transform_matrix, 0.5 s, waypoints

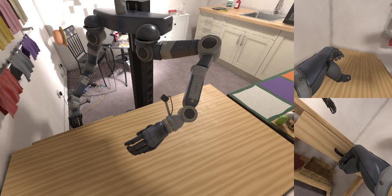R 474 -84 682, 35 60 -72, 36 62 70, 0, tips 15 39 124, 21 49 125, 4 44 122, -12 49 121, -28 53 109. L 453 396 951, 35 -70 -62, -92 -13 -37, 69, tips 15 -5 125, 21 -89 125, 4 -89 126, -13 -90 122, -27 -88 110. Base. Camera 660 625 1449, -59 -44 -67, -58 82 -3
right matrix: -0.862 0.361 0.355 0.474 0.506 0.618 0.601 -0.084 -0.002 0.698 -0.716 0.682; gripper: 0.000; thumb: 0.015 0.039 0.124; index: 0.021 0.049 0.125; middle: 0.004 0.044 0.122; ring: -0.012 0.049 0.121; little: -0.028 0.053 0.109
left matrix: -0.181 -0.919 0.350 0.453 -0.704 -0.128 -0.699 0.396 0.687 -0.372 -0.624 0.951; gripper: 0.069; thumb: 0.015 -0.005 0.125; index: 0.021 -0.089 0.125; middle: 0.004 -0.089 0.126; ring: -0.013 -0.090 0.122; little: -0.027 -0.088 0.110
base: 0.000 0.000 0.000

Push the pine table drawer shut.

right matrix: -0.864 0.359 0.352 0.490 0.503 0.621 0.601 -0.054 -0.003 0.696 -0.718 0.682; thumb: 0.015 0.043 0.122; index: 0.022 0.051 0.125; middle: 0.004 0.049 0.124; ring: -0.012 0.051 0.122
left matrix: -0.180 -0.920 0.349 0.453 -0.703 -0.128 -0.700 0.396 0.688 -0.372 -0.623 0.951; gripper: 0.070; thumb: 0.015 -0.004 0.125; little: -0.028 -0.091 0.108
